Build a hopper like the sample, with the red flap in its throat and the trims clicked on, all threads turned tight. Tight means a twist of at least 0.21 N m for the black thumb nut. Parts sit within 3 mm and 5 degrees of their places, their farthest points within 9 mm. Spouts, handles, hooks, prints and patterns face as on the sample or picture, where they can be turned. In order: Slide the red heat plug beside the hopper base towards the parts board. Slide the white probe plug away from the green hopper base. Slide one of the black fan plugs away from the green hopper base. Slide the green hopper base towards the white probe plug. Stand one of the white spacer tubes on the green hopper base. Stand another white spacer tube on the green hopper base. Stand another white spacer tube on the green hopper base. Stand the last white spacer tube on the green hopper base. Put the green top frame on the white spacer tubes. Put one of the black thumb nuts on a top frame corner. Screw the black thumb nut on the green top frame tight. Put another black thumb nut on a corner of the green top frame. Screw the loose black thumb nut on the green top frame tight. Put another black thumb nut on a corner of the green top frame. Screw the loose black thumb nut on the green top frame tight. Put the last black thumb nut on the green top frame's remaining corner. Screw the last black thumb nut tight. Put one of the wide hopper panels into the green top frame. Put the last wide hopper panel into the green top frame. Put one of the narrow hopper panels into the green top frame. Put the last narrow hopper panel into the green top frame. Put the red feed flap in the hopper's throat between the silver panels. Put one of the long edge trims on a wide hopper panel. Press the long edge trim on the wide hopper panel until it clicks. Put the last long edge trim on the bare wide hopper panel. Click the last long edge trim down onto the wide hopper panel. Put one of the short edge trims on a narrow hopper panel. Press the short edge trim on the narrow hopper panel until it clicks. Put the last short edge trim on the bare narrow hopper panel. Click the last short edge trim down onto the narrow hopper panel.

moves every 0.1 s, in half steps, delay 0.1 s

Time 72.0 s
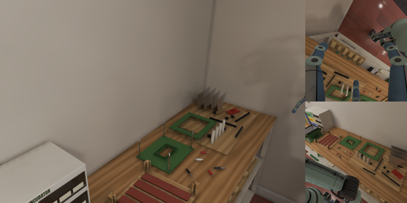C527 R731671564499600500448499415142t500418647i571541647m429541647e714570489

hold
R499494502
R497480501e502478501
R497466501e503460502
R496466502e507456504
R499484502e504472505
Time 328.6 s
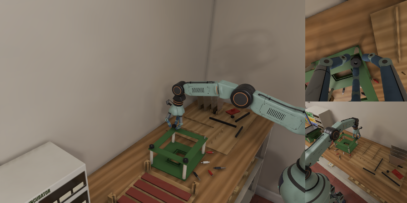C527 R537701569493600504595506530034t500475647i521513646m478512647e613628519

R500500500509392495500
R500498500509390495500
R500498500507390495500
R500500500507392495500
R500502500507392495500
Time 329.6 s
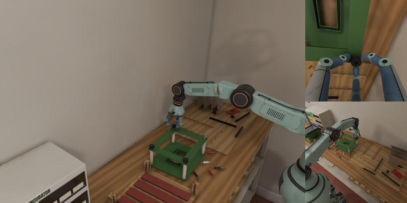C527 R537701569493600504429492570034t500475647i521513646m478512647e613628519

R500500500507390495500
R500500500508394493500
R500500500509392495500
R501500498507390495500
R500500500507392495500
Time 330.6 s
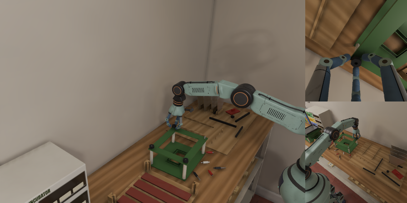C527 R537701569492600504473502404034t500475647i521513646m478512647e613628519

R500500500507392495500
R500500500509392495500
R500500500508398497500
R500500500504438497500
R499500502501476498500
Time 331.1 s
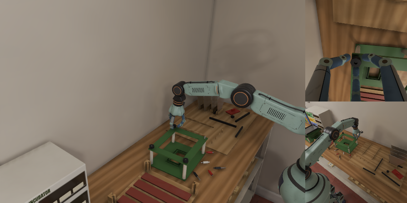C527 R537701569492600504563508423034t500475647i521513646m478512647e613627519

hold
R500500500
hold
Rt500506499i496497500m506497499
hold
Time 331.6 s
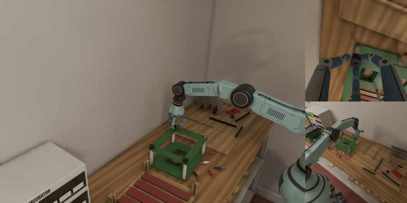C527 R537701569492600504567508426034t500476647i521513646m478512647e613628519

Rt500505500i496498500
Ri496498500m502499500
Rt500499500i499500500m501500500
Rt500504498i495497497m506497497
Rt500508496i491495495m510494495
Rm510494495
R500500500500508500500
R500500500496546503500
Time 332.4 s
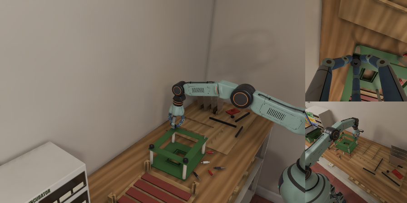C527 R537702569492600504566508425022t500481646i517510646m483510646e613628519

R500500500494586504500
R500500500493604505500
R500500500493608505500t500508497i490495495m510493495
R500498500493610505500i488494494m511491494
R500500500493608505500t500509496i487493494m512490493
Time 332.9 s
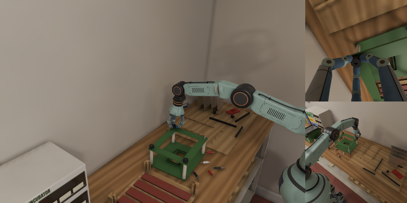C527 R537702569493600504488503401022t500482646i517509646m484510646e613628519

R500500500493610505500
R500498500490610506500t500509496i487494494
R499500502490608506500
R501500503493608505500
R500498500493610505500
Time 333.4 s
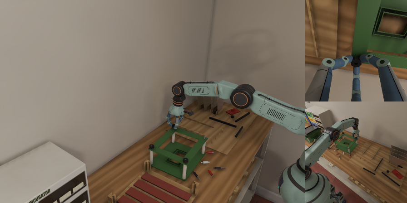C527 R537702569493600504409495460022t500482645i517509646m484510646e613628519

R500500500493608505500
R501500503492610507500
R501500503492610507500
R501500503492610507500
R501500503493608505500
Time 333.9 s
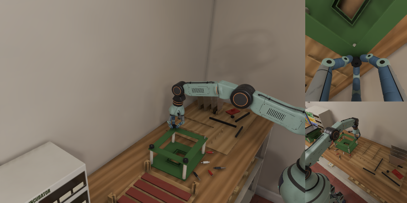C527 R537702569493600504419492558022t500482645i517510646m484510646e613628519

R501500503493608505500
R501500503492608507500t500508497i485493492m511489493
R501500503492610507500
R502500501493610505500
R502500501493610505500
